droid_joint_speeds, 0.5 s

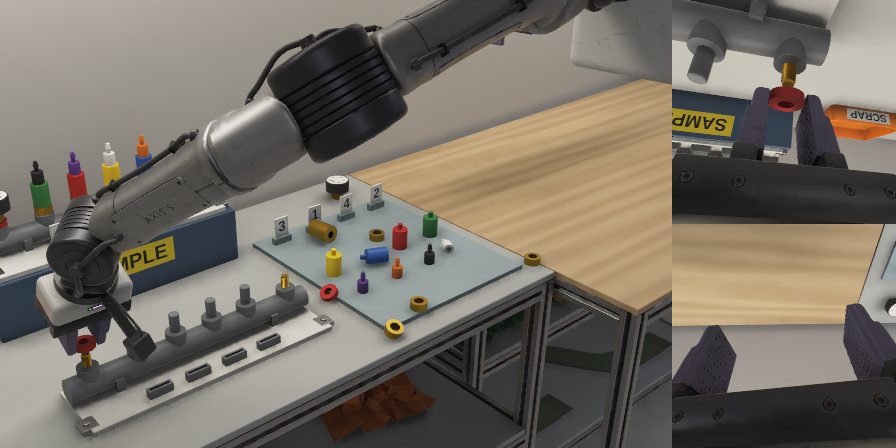R joints 72 53 -78 132 80 -96 78, 380 -202 1057, 0 0 -100, 0 100 0, 94. L joints 16 79 -49 64 118 -36 -48, 402 713 859, 43 -8 -90, 17 99 0, 26. Torso joints 420. Base. Camera -408 1152 1428, 60 -67 -44, -75 -66 -1

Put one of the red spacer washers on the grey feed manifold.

[0.00, 0.00, 0.00, 0.00, 0.00, 0.00, 0.00, 0.00, 0.00, -0.02, 0.00, -0.02, 0.00, 0.00, -0.02, 1.00, 0.000, 0.000, 0.000, 0.000]
